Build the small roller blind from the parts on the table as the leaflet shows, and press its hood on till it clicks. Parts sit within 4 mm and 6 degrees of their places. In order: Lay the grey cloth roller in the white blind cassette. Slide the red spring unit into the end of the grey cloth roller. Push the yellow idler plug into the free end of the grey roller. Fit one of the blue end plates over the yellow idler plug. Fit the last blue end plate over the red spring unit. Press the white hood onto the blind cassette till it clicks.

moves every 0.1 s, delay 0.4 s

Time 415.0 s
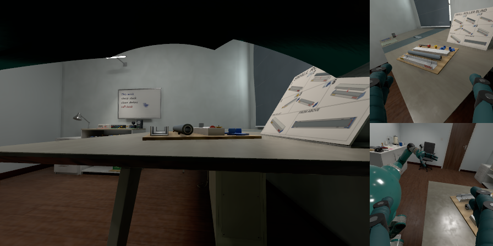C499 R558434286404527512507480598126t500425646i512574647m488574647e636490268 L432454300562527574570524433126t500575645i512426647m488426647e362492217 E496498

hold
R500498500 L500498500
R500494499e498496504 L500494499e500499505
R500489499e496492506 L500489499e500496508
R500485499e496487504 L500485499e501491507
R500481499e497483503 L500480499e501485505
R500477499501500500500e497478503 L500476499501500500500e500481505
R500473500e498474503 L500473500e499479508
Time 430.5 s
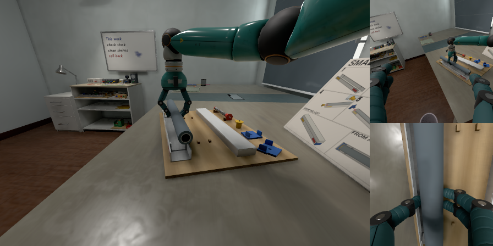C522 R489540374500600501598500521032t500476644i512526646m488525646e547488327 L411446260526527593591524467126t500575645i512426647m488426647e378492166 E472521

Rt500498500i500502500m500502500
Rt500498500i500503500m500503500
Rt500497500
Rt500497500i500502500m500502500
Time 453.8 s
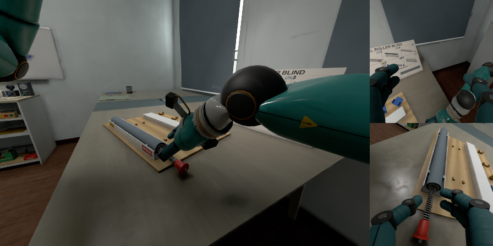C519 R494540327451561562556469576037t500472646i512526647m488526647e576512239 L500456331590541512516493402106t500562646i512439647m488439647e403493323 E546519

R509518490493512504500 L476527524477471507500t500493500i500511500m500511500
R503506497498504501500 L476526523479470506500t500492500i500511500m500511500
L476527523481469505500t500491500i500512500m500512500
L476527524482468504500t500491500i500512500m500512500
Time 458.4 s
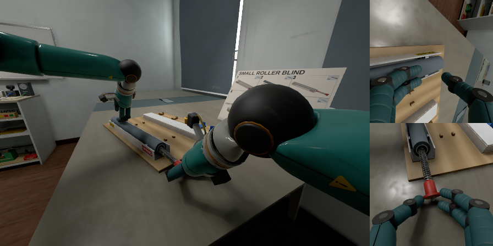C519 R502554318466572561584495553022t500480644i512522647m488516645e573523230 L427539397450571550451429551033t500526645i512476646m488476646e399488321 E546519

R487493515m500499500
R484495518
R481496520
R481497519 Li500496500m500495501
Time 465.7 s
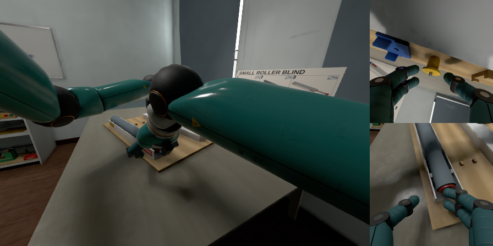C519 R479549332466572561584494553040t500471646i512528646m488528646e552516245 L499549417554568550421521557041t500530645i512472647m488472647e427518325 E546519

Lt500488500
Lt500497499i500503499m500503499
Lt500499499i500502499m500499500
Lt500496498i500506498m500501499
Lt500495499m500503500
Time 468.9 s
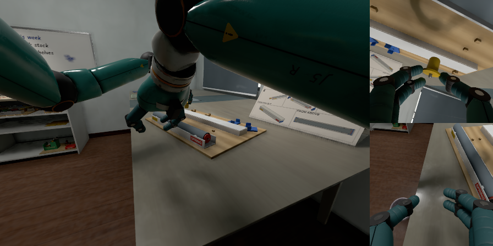C519 R483529326466572561584495553040t500471646i512528646m488528646e562511248 L499530417554568550421521557024t500521645i512478647m488483646e429510332 E546519

B445505530
B452504526
B461504521
B470503516
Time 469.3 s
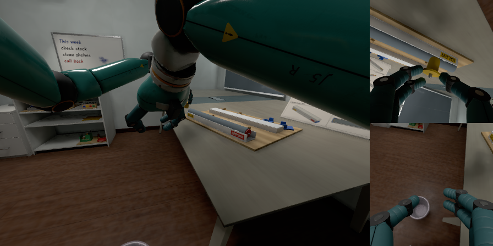C519 R483529326467572561584494553040t500471646i512528646m488528646e562511248 L499529417554567550421521557024t500521645i512478647m488483646e429510332 E546519

B481502510
B491501505
B498501502
B500504502
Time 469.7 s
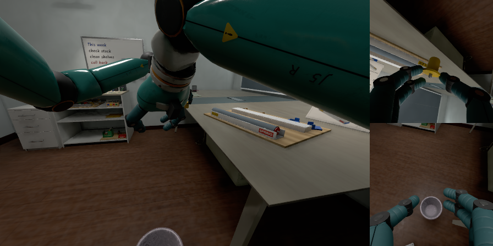C519 R484529326467572561584494553040t500471646i512528646m488528646e561511248 L500529417554567550421521557024t500521645i512478647m488483646e427510331 E546519

B499507505
B496511507
B494514510
B494516512
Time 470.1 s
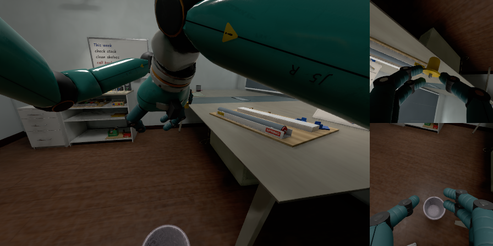C519 R483529326466572561584494553040t500471646i512528646m488528646e559511247 L499529417554567550421521557024t500521645i512478647m488483646e425510329 E546519

B494519514
B493522515
B491525517
B491527519
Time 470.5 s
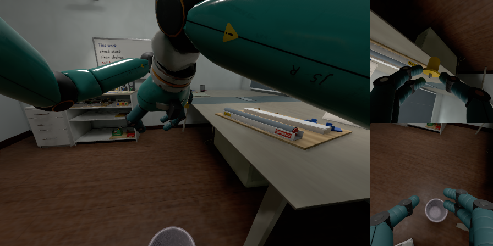C519 R483529326466572561584494553040t500471646i512528646m488528646e560511246 L499529417554567550421521557024t500521645i512478647m488483646e426510329 E546519

B490529521
B489531522
B489532523
B489534524
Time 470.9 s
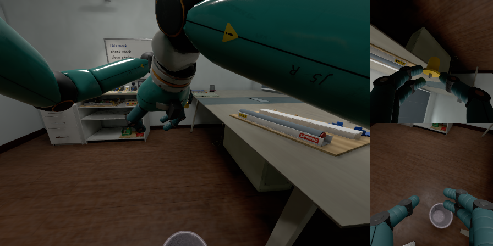C519 R483529326466572561584494553040t500471646i512528646m488528646e559511247 L499529417554567550421521557024t500521645i512478647m488483646e425510329 E546519

B488536526
B487537526
B487538527
B487538527
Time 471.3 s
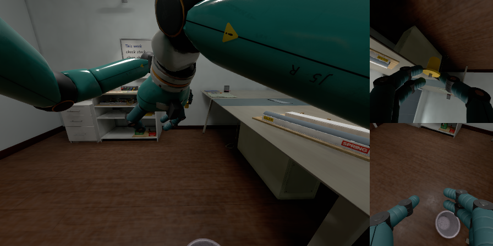C519 R483529326466572561584494553040t500471646i512528646m488528646e561511245 L499529417554567550421521557024t500521645i512478647m488483646e428510329 E546519

B486538528
B486538528
B487538527
B487538527
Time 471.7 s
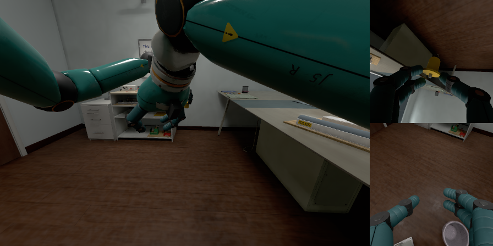C519 R483529326466572561584494553040t500471646i512528646m488528646e562511245 L499529417554567550421521557024t500521645i512478647m488483646e428510329 E546519

B487537526
B488536526
B488535525
B489533524
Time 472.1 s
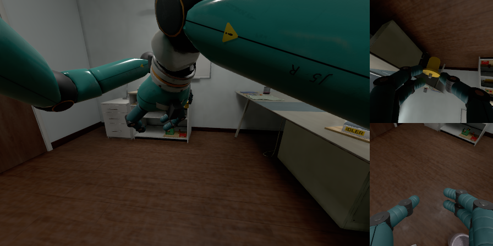C519 R483529326466572561584494553040t500471646i512528646m488528646e561511245 L499529417554567550421521557024t500521645i512478647m488483646e428510329 E546519

B489532522
B490530521
B491528520
B492525518
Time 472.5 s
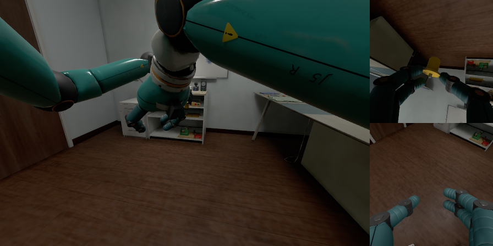C519 R483529326466572561584494553040t500471646i512528646m488528646e559511247 L499529417554567550421521557024t500521645i512478647m488483646e425510329 E546519

B492522516
B493520514
B494517512
B496514510
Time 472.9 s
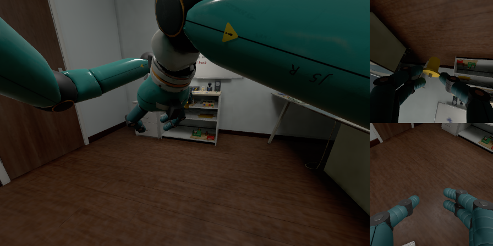C519 R483529326467572561584494553040t500471646i512528646m488528646e561511246 L499530417554567550421521557024t500521645i512478647m488483646e427510329 E546519

B497512508
B497509506
B498505504
hold
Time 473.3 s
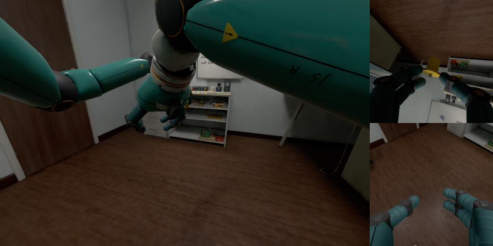C519 R483529326467572561584494553040t500471646i512528646m488528646e560511246 L499530417554567550421521557024t500521645i512478647m488483646e426510329 E546519

B503502500
B509505499
B515510500
B522514500
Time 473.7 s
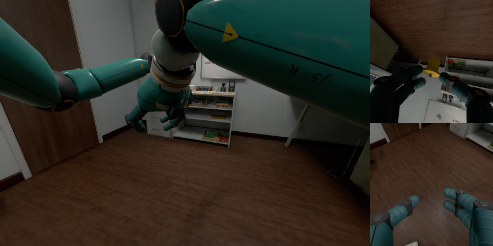C519 R484529326467572561584494553040t500471646i512528646m488528646e559511247 L499529417554567550421521557024t500521645i512478647m488483646e425510329 E546519

B527518500
B532521500
R500500501 B538524500
B543527500
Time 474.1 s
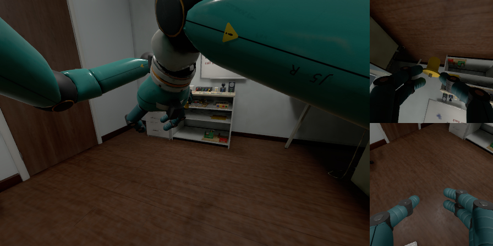C519 R483529326466572561584494553040t500471646i512528646m488528646e559511246 L499529417554567550421521557024t500521645i512478647m488483646e425510328 E546519

B546530500
B549532499
B553534499
B556536500
